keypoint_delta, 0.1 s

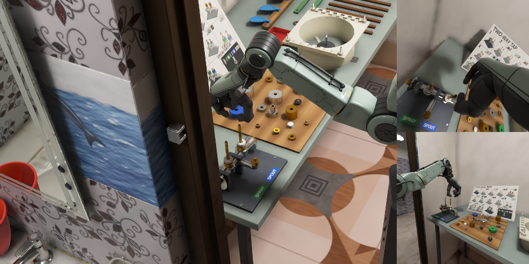R -29 1189 1303, 11 99 -9, -79 15 60, 16, tips 22 31 129, 23 81 130, 8 52 89, -13 48 79. Camera 1347, -7 68 73, 99 10 0

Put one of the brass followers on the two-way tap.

R517512551501500493497501503t500500500i500499500m500500500r500500500
